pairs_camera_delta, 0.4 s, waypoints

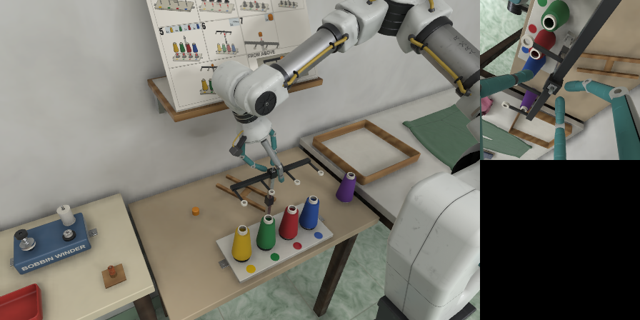R 81 19 842, 31 59 74, -48 -57 66, 41, tips 0 -51 200, 13 7 199, -13 7 199. Camera 787, 2 -78 -63

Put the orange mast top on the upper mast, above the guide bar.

position x=-37 y=-38 z=-11 rotation rx=+9.1 ry=-7.4 rz=+9.1 grip=+1 thumb thumb_x=+0 thumb_y=+0 thumb_z=+0 index index_x=+0 index_y=+0 index_z=+0 middle middle_x=+0 middle_y=+0 middle_z=+0
